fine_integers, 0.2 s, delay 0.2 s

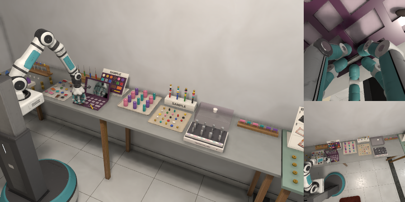R 489 -139 27, 0 0 -100, -100 0 0, 24, tips 0 -21 146, 20 -5 146, 12 16 146, -12 16 146, -19 -5 146. Base. Camera -910 -1374 1219, 78 32 -55, 40 -92 4
48921,-13879,2666,22240,-22140,38,2428,0,-2093,14641,1977,-529,14642,1201,1574,14641,-1164,1588,14613,-1945,-533,14631,0,0,0

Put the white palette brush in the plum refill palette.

48916,-13876,2717,22240,-22138,37,3713,0,-2625,14659,2551,-753,14665,1585,2117,14664,-1520,2122,14644,-2517,-755,14655,0,1,0
